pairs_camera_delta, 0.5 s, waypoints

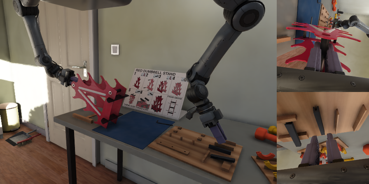R 336 190 712, 44 89 -12, 57 -17 81, 20. L -332 -45 1011, 87 41 -26, 29 -87 -39, 14. Base. Camera 400, 4 -97 -24

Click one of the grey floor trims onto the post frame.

R: position x=-3 y=+33 z=+9 rotation rx=+0.0 ry=+0.1 rz=+0.0 | L: position x=+3 y=+0 z=-1 rotation rx=-0.2 ry=+0.2 rz=-0.2 grip=-14 | base forward=+0 left=+0 turn_left=+0.0
